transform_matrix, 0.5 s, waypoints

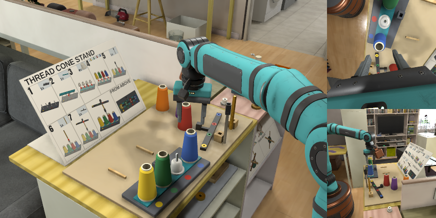R 688 -70 180, 0 0 -100, 64 77 0, 61. Camera -101 484 820, 73 -42 -53, -50 -87 0
matrix: -0.771 0.637 -0.002 0.688 0.637 0.771 0.003 -0.070 0.003 0.001 -1.000 0.180; gripper: 0.061

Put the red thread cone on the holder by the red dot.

matrix: -0.820 0.572 0.004 0.847 0.572 0.820 0.000 -0.156 -0.003 0.002 -1.000 0.162; gripper: 0.065
